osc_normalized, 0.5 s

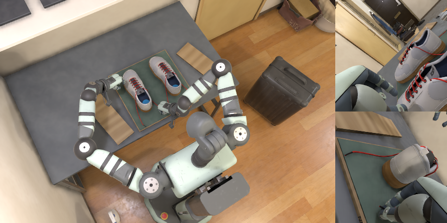R 396 -48 793, 1 1 -100, 92 40 1, 0, tips 12 36 105, 14 43 105, 5 38 54, -8 36 48. L 587 90 931, 5 -29 -96, -26 92 -29, 9, tips 13 -24 104, 13 -54 106, 5 -37 63, -8 -34 56. Base. Camera -30 280 2260, 27 -23 -94, -51 -86 6

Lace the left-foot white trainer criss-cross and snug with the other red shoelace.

[-0.006, -0.002, -0.001, -0.007, 0.004, 0.003, 1.00, -0.004, -0.059, 0.013, -0.014, 0.062, 0.017, 0.000, -0.007, 0.019, 0.000, -0.002, 0.015, 0.000, 0.000, 0.000, 0.000, 0.000, 0.000, 0.79, 0.000, 0.000, 0.000, 0.000, 0.000, 0.000, 0.000, 0.000, 0.000, 0.000, 0.000, 0.000, 0.000, 0.000, 0.000]
